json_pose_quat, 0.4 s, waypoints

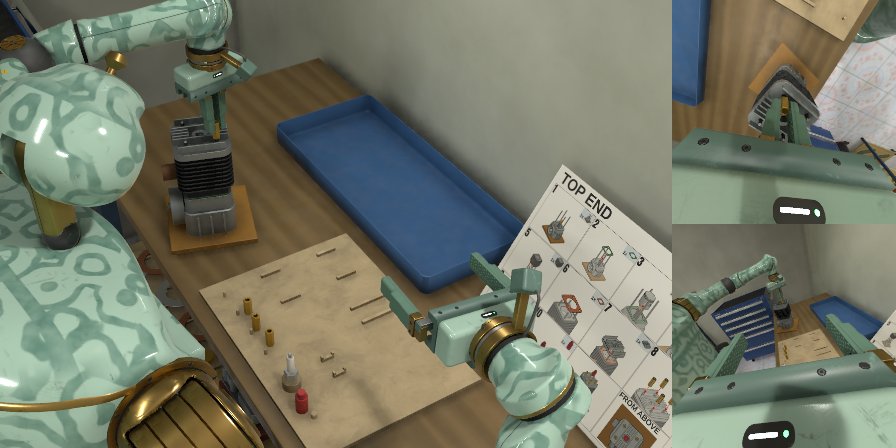R 423 -200 389, 24 97 -7, 97 -24 -9, 110. L 522 431 242, 0 0 -100, -100 -3 0, 11. Base. Camera -153 -722 1109, 49 60 -64, 77 -64 -1
{"right": {"position": [0.423, -0.200, 0.389], "rotation": [0.444, -0.594, -0.426, -0.517], "gripper": 0.110}, "left": {"position": [0.522, 0.431, 0.242], "rotation": [0.001, 0.718, -0.697, -0.001], "gripper": 0.011}, "base": [0.000, 0.000, 0.000]}

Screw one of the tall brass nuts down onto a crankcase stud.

{"right": {"rotation": [0.447, -0.592, -0.428, -0.516]}, "left": {"position": [0.522, 0.431, 0.232], "rotation": [0.001, 0.718, -0.696, -0.001], "gripper": 0.000}, "base": [0.000, -0.001, 0.000]}
